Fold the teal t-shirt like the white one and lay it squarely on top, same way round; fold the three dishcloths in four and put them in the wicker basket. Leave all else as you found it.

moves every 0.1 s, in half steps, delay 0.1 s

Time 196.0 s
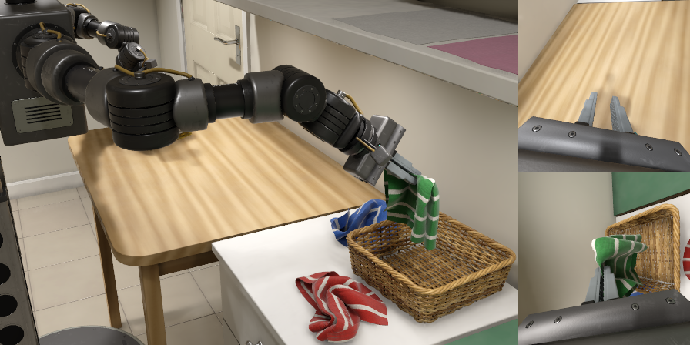C524 R567611495576562520449576461003e455566461 L431641680556572459420532449025e345580749

R499504499499500501500
R497512497497500503500
R494524497496502507500
R493538499495502512500
R491548497492502514500
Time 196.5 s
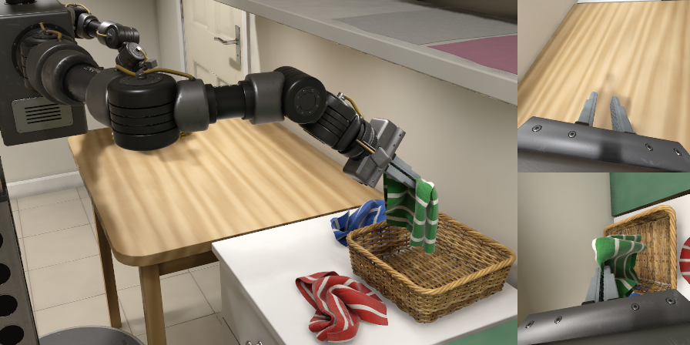C524 R567613495575563518447575460003e456566462 L431641680556572459420532449025e345580749

R491554497491502516500
R494554497491504516500
R497554500491504516500
R499556501491502519500
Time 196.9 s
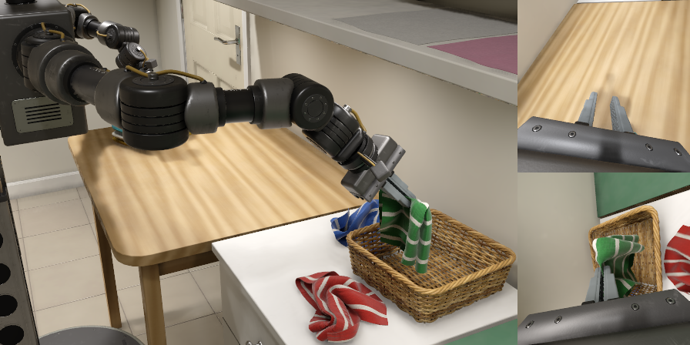C524 R565624494568572513439566457003e460567465 L431641680556572459420532449025e345580749

R501558501491502519500
R504556501491502519500
R509552505491502519500
R513546509493502516500
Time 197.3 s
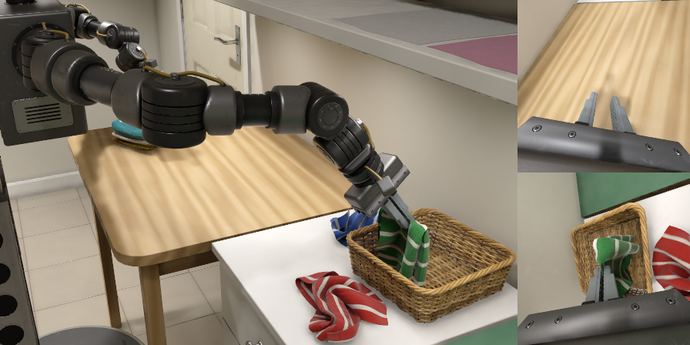C524 R566635495559580508431555454003e466569471 L431641680556572459420532449025e345580749

R522542515493502513500
R529538519495502509500
R535534521495502506500
R538534521
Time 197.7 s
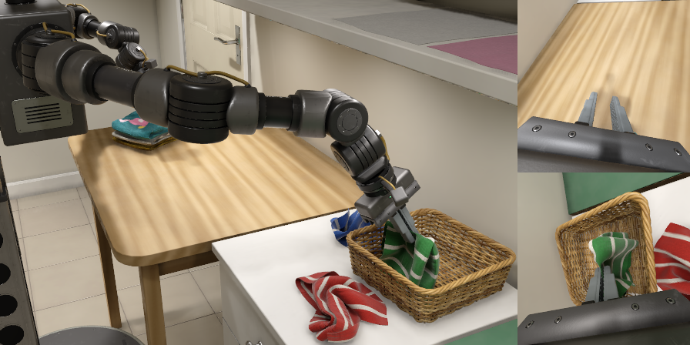C524 R570644497551586504425547452003e475572482 L431641680556572459420532449025e345580749

R538534521499500499500
R535536521501500496500
R535536521501500493500
R529528519
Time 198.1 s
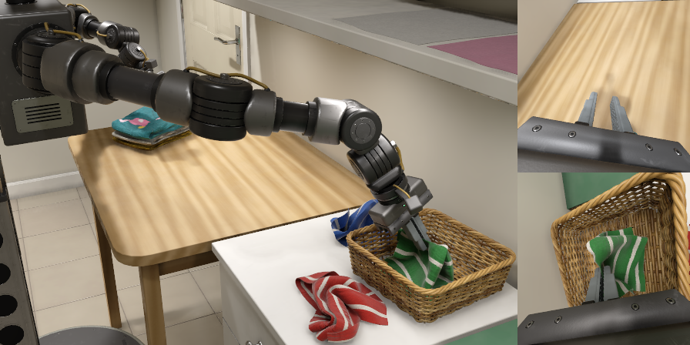C524 R577651502551586503425546452003e482576495 L431641680556572459420532449025e345580749

R517516511
R506504503500500497500
hold
hold
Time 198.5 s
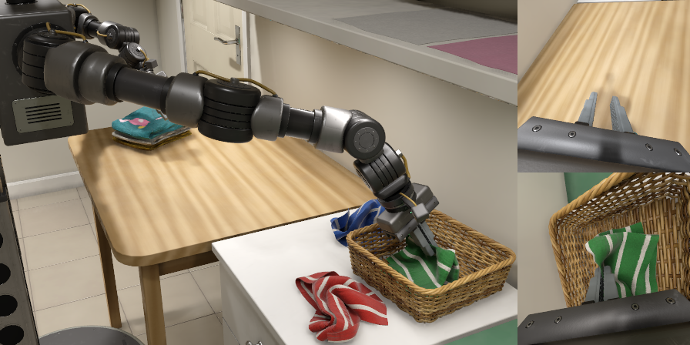C524 R581655504553585503427548452003e484580501 L431641680556572459420532449025e345580749

hold
hold
R504504504
R509508505
